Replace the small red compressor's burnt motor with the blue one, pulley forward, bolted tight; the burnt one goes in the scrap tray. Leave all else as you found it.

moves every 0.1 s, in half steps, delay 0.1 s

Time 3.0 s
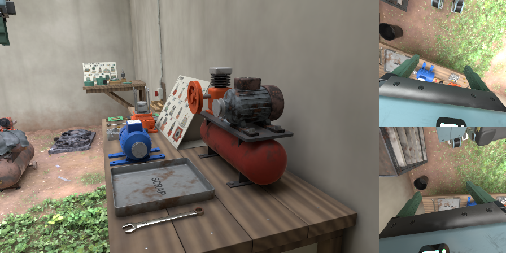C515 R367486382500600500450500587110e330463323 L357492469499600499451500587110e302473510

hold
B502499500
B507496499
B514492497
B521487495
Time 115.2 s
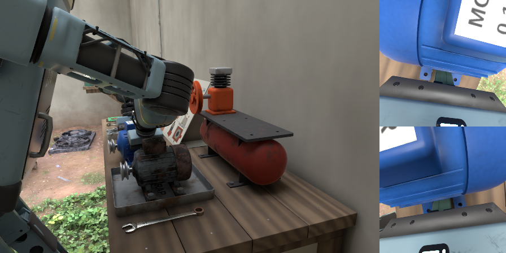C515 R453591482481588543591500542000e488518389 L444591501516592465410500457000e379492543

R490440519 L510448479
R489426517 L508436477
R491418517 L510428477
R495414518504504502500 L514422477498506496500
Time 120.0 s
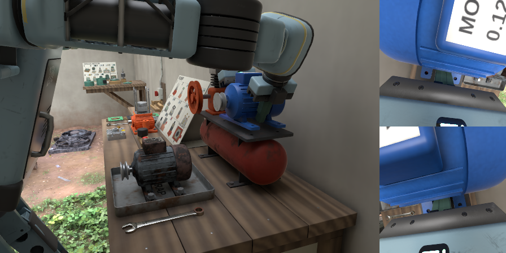C515 R546546439485588544595501531000e510494350 L539547458511593464405499468000e458487499

R488476519508498499500 L501480482498502498500
R486480519510498501500 L501482482500502498500
R486482519 L501484482502502498500
R486480519508498501500 L501482482
R486478519508498499500 L501480482
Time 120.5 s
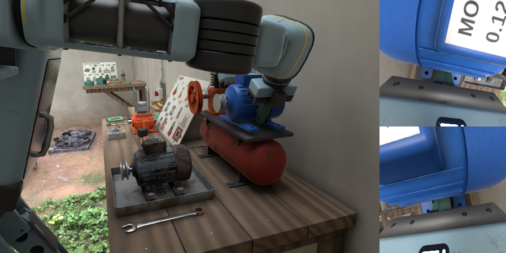C515 R546548439484587546595501531000e510495350 L539548458510594467405499468000e459486498

R486476519508498499500
hold
hold
R489472517
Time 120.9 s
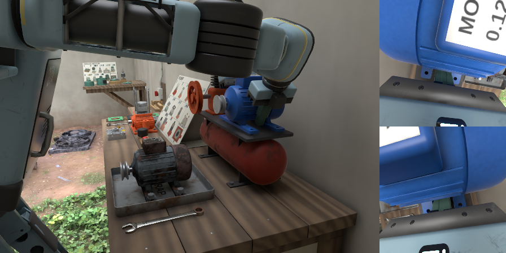C515 R546548439484587547595501530000e510496349 L539548458510594467405499469000e459486498

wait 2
R489474517 L501480482498500498500
R488476519 L501482482
R488480519 L501486482
R488484519 L501488482
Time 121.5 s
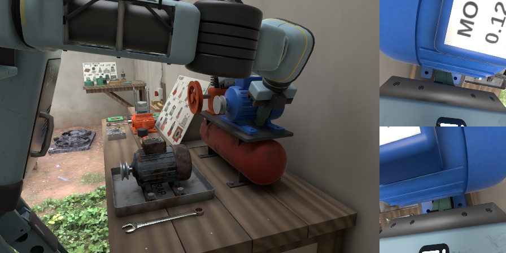C515 R546549439484587547595501531000e510496349 L539549458510594468405499468000e459487498

R487486517 L501490482
R487488517 L502492480
R489490517 L503494482
R489490517 L503494482
